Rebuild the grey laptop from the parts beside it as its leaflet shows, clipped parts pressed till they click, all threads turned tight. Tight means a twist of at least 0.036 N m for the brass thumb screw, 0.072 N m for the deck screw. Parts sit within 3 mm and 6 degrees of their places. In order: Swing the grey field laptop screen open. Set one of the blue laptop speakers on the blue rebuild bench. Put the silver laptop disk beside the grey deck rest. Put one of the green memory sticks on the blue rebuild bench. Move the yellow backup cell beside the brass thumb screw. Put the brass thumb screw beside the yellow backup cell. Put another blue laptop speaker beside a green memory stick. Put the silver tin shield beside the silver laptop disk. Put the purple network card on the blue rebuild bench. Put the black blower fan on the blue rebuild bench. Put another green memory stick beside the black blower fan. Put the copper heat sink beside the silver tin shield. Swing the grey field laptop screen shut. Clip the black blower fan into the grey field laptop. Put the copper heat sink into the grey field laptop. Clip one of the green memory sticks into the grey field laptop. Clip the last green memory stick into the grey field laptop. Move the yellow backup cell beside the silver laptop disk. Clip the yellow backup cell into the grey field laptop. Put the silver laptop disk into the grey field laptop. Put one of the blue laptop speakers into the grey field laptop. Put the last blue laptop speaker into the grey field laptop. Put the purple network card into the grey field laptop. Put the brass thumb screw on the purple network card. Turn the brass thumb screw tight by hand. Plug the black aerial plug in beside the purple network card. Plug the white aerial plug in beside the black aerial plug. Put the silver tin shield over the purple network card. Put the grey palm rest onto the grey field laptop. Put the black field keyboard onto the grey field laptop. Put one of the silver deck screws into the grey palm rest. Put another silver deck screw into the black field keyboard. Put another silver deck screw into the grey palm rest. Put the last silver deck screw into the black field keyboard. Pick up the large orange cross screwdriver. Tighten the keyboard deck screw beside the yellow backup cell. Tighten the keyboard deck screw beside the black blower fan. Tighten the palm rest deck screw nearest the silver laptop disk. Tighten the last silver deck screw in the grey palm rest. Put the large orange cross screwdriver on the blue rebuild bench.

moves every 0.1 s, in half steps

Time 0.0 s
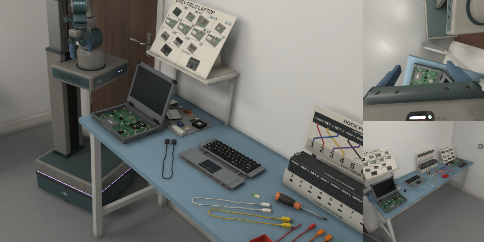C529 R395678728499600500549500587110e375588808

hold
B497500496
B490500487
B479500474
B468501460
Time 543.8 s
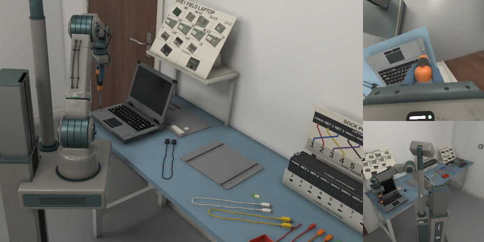C529 R425699706500600498446501584031e423612623

R498500503497382501500
R493500501498382499500
R495500502498382499500
R497498501497382501500
R497498501497382501500
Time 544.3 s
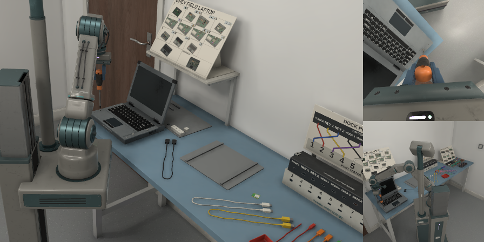C529 R424699706503600496400503491031e429614624

R496500500497382501500
R497500498497382501500
R500500496499384502500
R497500494500384500500e516496493
R494498494498382499500
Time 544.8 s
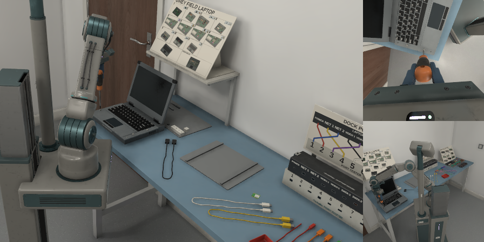C529 R422699705506600498462501408031e435614624

R496498495498382499500
R502500497497382501500
R503500495497382501500
R500500496497382501500
R502498497497382501500
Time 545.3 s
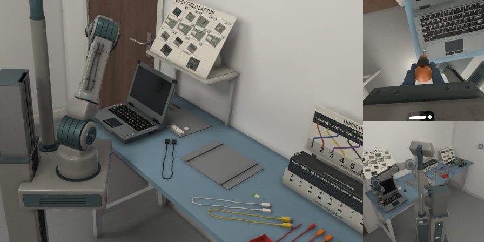C529 R422699704506600501564497424031e442614623

R507498495499382502500
R505498496499390502500
R500500496500430500500e515502497
R499500497500474500500
R498498499
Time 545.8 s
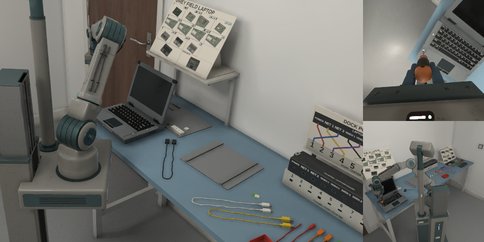C529 R423699704504600503597497477031e448615622

hold
hold
R499504497
R499510497
R501512498
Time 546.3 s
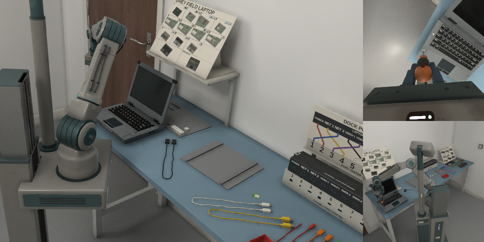C529 R423701703504600503597497477031e448615622

R501512498500508500500
R498508499500548500500
R495504502500592500500
R496504500502614501500
R500504500503618504500
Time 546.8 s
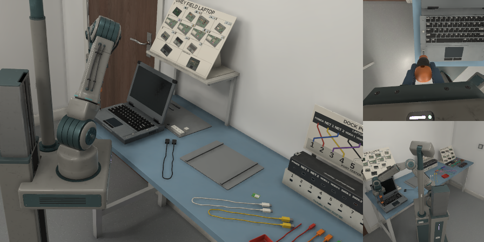C529 R423702704506600503563498422031e443614622

R499504502503618504500
R498504503501618503500
R495504504502620501500
R499504502503620502500
R498504503503618502500
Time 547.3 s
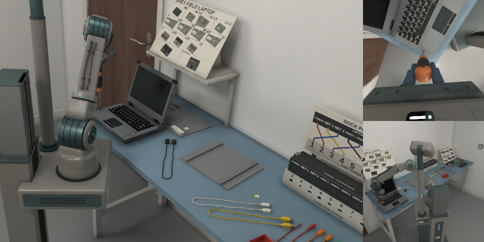C529 R423701704506600500460502408031e436613623

R500504504503618502500
R502504501505620503500
R502504501505620503500e474494497
R502506501505620503500
R501506503503614502500
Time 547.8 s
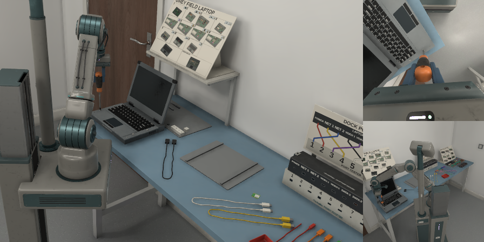C529 R423701704504600498400504492031e429612623

R502506501503590502500
R501506503502562501500
R501506503502550501500
R501506503502546501500
R503506499503546502500
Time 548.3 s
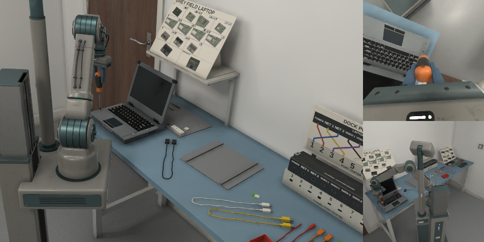C529 R424701704502600498411503545031e426612623

R499506497504544500500
R497506501503534499500
R502506501502524501500
R503506502501518503500
R502506501502516501500
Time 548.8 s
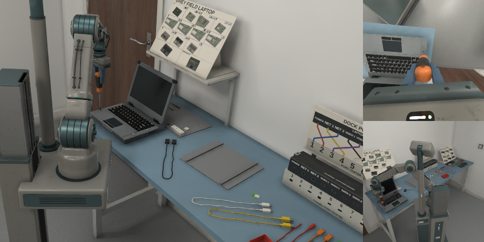C529 R424701704501600499425502566031e425612622

R496506503501516498500
R500500500500498500500
hold
hold
hold
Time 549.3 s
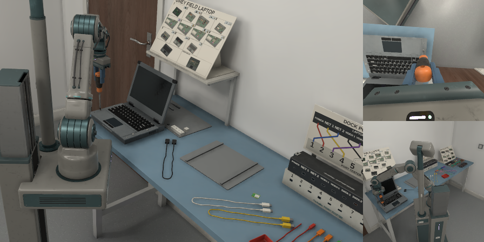C529 R424701704502600499425502566031e425612622

hold
R500494500
R501486498500498500500
R508474491500490500500
R520466477500478500500
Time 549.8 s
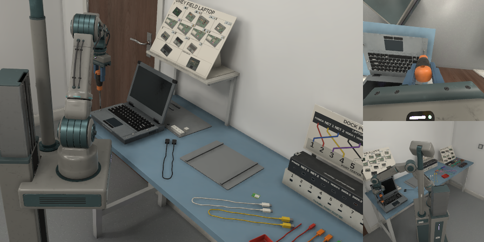C529 R425698703502600499421502562031e425611621

R542470450500454500500
R566480427499430502500
R583490409499412502500
R588496396500402500500
R589498394498398499500
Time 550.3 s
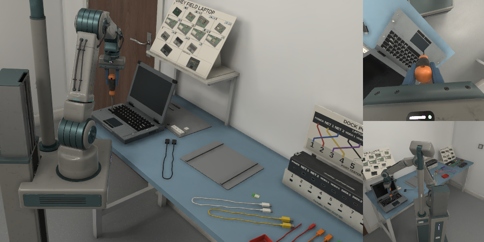C529 R444694681501600500400501494031e434601603

R591498395498396499500
R594500399498396499500
R589502399499400497500
R573506415497414496500
R555510435497434496500
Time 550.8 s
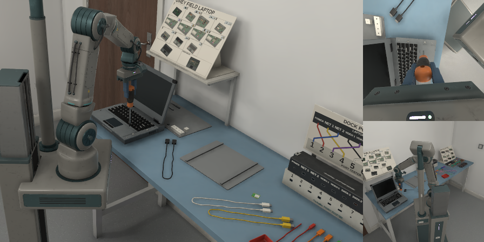C529 R466695655503600499440501420031e436595584

R537512463498460499500
R518512480500482500500
R506508494500494500500
hold
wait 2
R498502499498500499500
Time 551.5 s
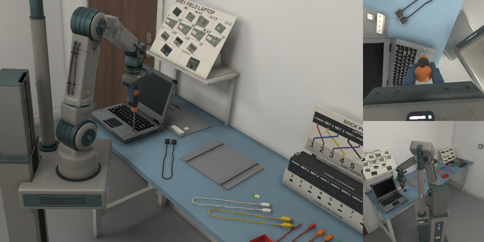C529 R470697652503600499451501413031e436595582

R498506495
R496508495497500498500
R496508495
R497508498
R499508497
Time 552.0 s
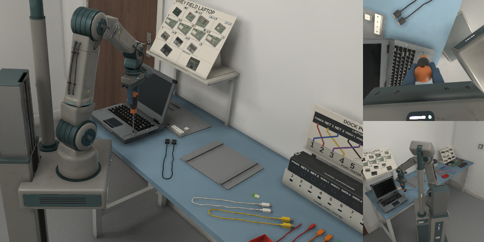C529 R469699651504600497451500413031e436595583

R501508498
R500508500
R500508500
R500500500
hold
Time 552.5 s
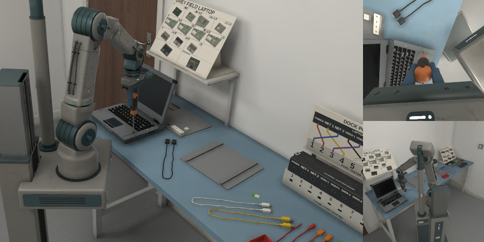C529 R469701651504600497451500413031e436595584

hold
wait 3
R500502500
R500504500500508500500
R502504501500548500500
R501504503501592498500
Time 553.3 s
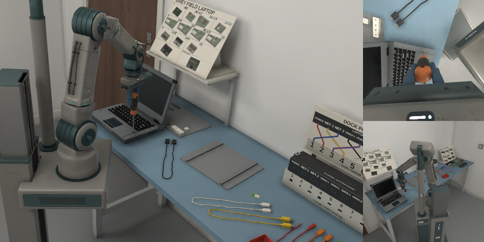C529 R469701651504600497439500421031e437595584

R501504503501612498500
R504504500503618499500
R508504502502618501500
R509504500502618501500
R504504500501618498500
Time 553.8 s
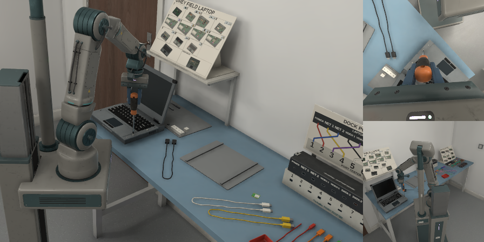C529 R470701651500600495401501513031e437596586

R503504499502620497500
R502504497502620497500
R506504497503618499500
R506504494503618499500
R504504497501618498500
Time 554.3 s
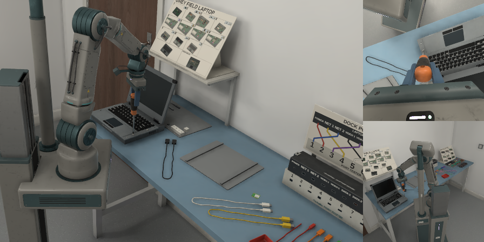C529 R470701650498600498465501594031e436596585

R501504498499618497500
R501504498499618497500
R498504495502620497500
R498504495502620497500
R500504496501618498500
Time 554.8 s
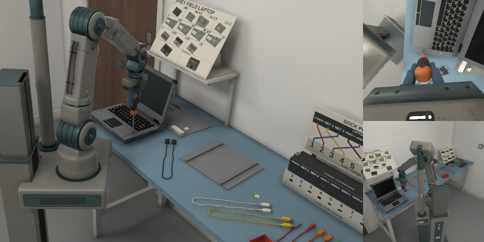C529 R470701649499600502566499575031e434595583

R501504498500618500500
R497504496501618498500
R496504500499612497500
R500498500498572499500
R502490497500520500500
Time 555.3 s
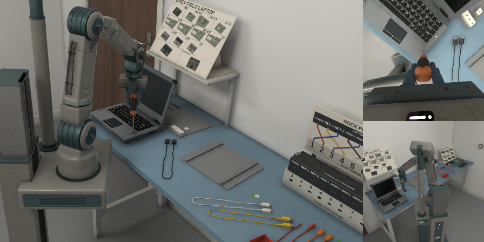C529 R469701650502600502600498490031e433595582

R502486497500456500500
R504486497500408500500
R503494502498388499500
R501498503498384499500
R503498502499382502500
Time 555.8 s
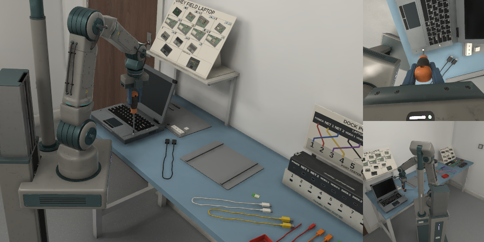C529 R470698649500600502579499561031e434595581

R505498503499382502500
R504500505499382502500
R498500503498382499500e500502512
R498500503498382499500
R499500502500382500500
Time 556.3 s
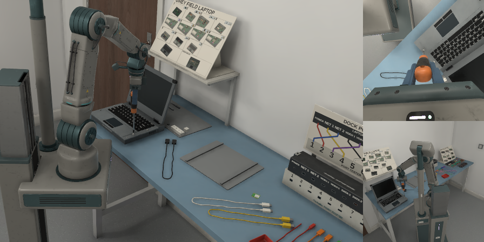C529 R470698650499600499483501598031e435595584

R503500504499382502500
R499500506497382501500
R495500504498382499500
R496498500500382500500
R497498498500382500500
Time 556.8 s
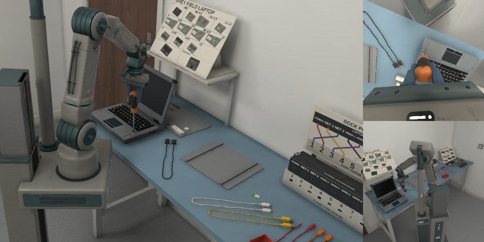C529 R470698651501600496405502530031e436595585

R498500499499382502500
R497500501497382501500
R494500499498382499500
R495498497500382500500
R496498495500382500500
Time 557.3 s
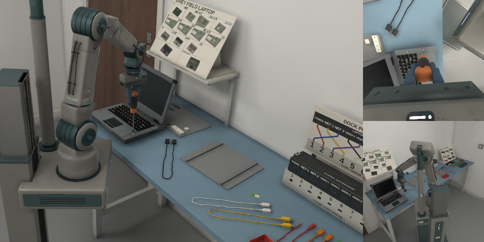C529 R469698651504600497429500429031e436595583

R500500496500382500500
R497500496498388499500
R497500498498430499500
R501500498500474500500
hold
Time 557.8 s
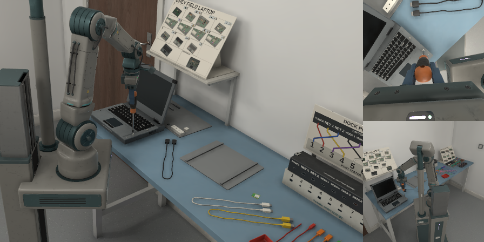C529 R468698650505600499497499400031e435595581

R500498500
hold
hold
hold
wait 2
R500504500
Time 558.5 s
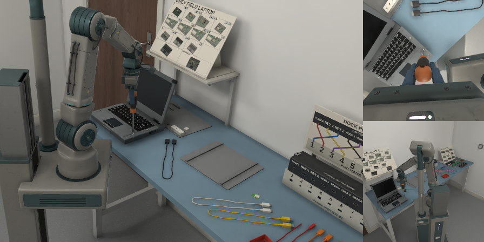C529 R468698650505600499496499400031e435595581

R501510498
R501514498
R502512501500508500500
R501508503500546500500
R502504505500590500500
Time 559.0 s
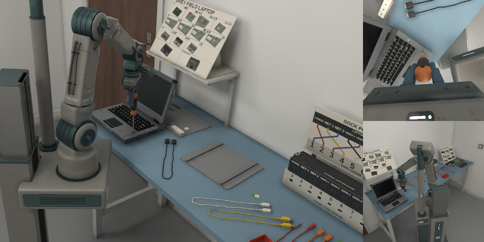C529 R469701651505600498474499403031e436595583

R503504502502612501500
R503504502503618499500e496502511
R503504502503618499500
R503504504501618498500
R504504505501618498500
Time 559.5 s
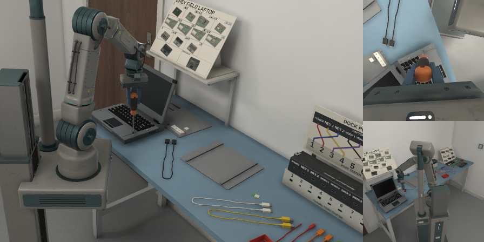C529 R469701651502600495403501477031e436596586

R507504499503618499500
R507504499503616499500
R504504497504618497500
R504504497502618497500
R504504497502618497500
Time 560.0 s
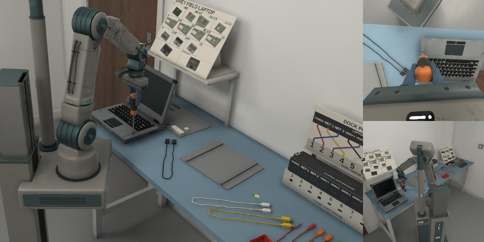C529 R470701651499600497433501574031e436596586

R505504498501618498500
R506504497501618498500
R505504496501618498500
R501504494502618497500
R497504496500616496500
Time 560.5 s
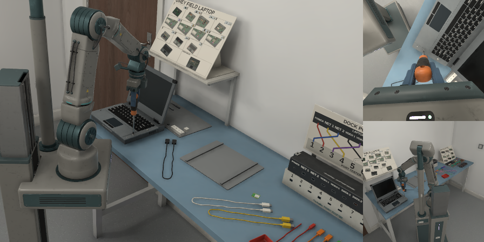C529 R470701650498600501534500594031e435595585

R499504497499618497500
R500504496501618498500
R500504496501618498500
R497504498499618497500
R500502500498610499500
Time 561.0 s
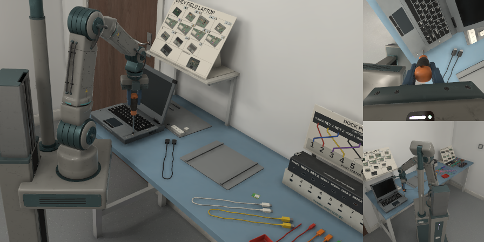C529 R469701650501600502599499516031e433595583

R501496498500570500500
R500490496501518498500
R501486498499456497500
R500486500498408499500
R506492501499386502500
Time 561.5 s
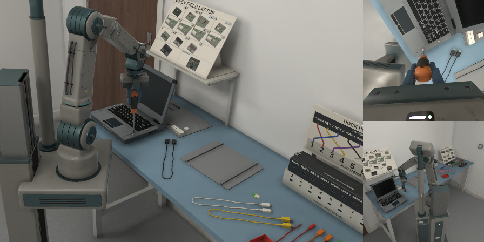C529 R470698649501600502592499539031e433594582

R505498503499384502500
R504500505499384502500e500502512
R501500503500382500500
R499500502500380500500
R501498503498382499500
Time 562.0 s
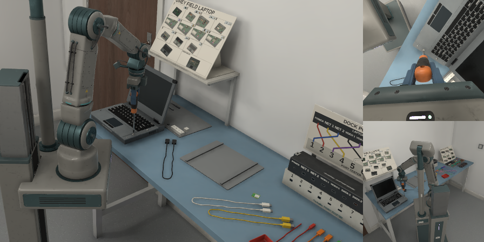C529 R471698650498600500508501600031e434595584

R503500506497382501500
R499500506497382501500
R497500501500382500500
R496498500500382500500
R499498502499382502500
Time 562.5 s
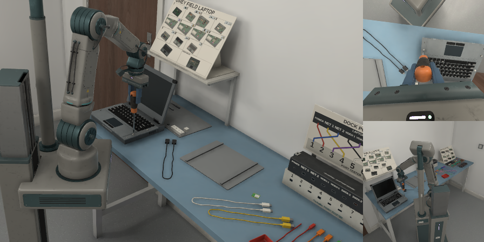C529 R470698651500600496415502553031e435595585

R497500505497382501500
R496500500500382500500
R495500497500382500500
R495498497500382500500
R497500501497382501500
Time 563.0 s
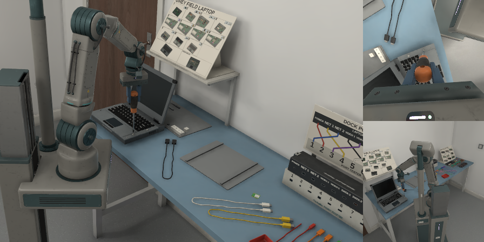C529 R469698651503600497414501450031e435595584

R497500501497382501500
R496500495500382500500
R497498494500382500500
R499498493500390500500
R500500496500430500500
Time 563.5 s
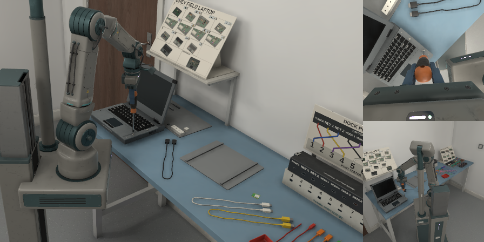C529 R469698650505600499499499400031e435595582

R500500500500474500500
hold
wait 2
R498500499500500500500
hold
R499500497
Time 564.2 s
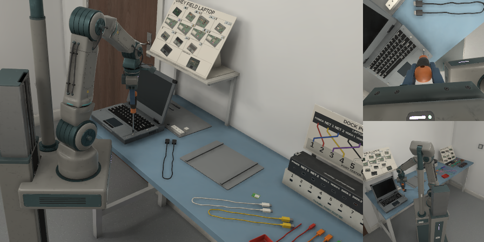C529 R468698650505600499503499400031e435595581

hold
hold
hold
R502506501
R502510501
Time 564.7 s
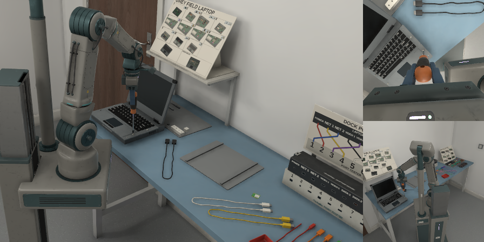C529 R469699650505600499503499400031e435595581

R502514501
R502512501500508500500
R501508503500548500500
R503504504500592500500
R503504506500614500500e497502514
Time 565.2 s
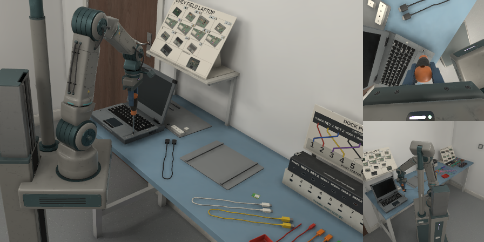C529 R469701651504600497460499408031e436595584

R502506505501620498500
R501506503502620497500
R503504502504620497500
R508504502503620499500
R507504499503620499500
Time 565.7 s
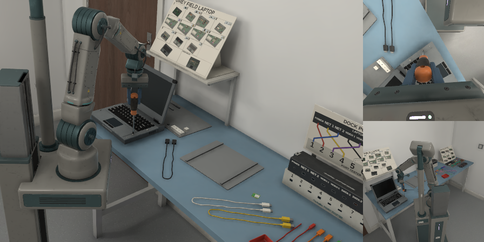C529 R470701651500600495400500494031e436596587

R504504500502622497500
R504504500502620497500
R505504498502620497500
R505504498502620497500
R506504497502620497500
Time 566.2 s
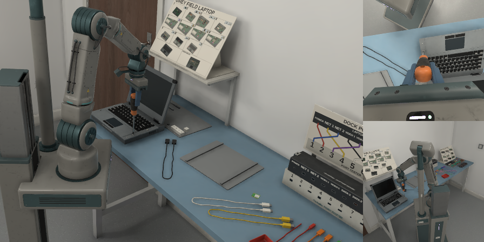C529 R470701651497600497449501586031e436596587

R505504496502620497500
R504504497500622496500
R502504497500622496500
R500504496500620496500
R500504496500620496500
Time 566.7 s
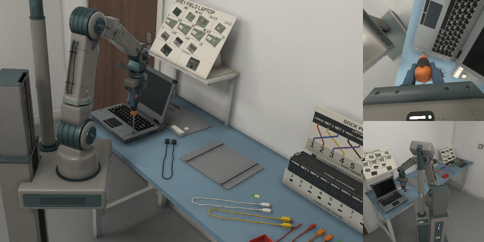C529 R470701650498600501554500584031e434595585

R497504496500620496500
R499504497499620497500
R500504496501620498500e488498500
R498504499499614497500
R498498499499572497500
